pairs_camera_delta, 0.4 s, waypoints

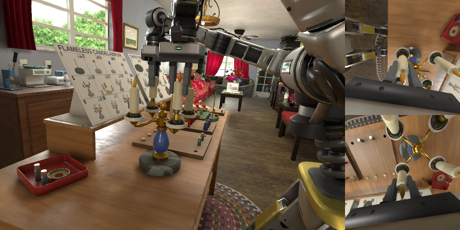R -67 -114 713, -7 97 24, -27 21 -94, 27. L 17 -68 549, -7 97 24, -90 -16 41, 27. Base. Camera 340, 7 -97 -24

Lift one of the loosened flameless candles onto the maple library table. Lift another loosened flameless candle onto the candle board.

R: position x=+11 y=-36 z=+9 rotation rx=-0.1 ry=+0.9 rz=+0.3 grip=-27 | L: position x=-7 y=-27 z=-19 rotation rx=+0.0 ry=+2.4 rz=+0.6 grip=-27 | base forward=+0 left=+0 turn_left=+0.0
